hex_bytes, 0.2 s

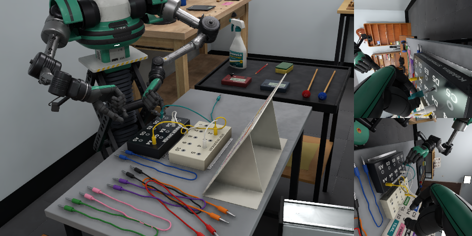R -213 534 1067, 67 71 -22, 32 0 95, 8, tips 15 30 124, 16 63 125, 6 44 74, -10 40 66, -21 39 60. L -109 654 1318, 49 63 -60, 76 2 65, 2, tips 15 -35 124, 16 -58 125, 7 -45 63, -10 -43 56, -22 -41 51. Base. Camera 1550, -3 46 89, 100 7 0

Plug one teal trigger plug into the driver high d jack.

800800800800800800EA48008008008008008008008008008008008008008008008217FB81F800800800FE9800800800800800800800800800800800800800800800800800800
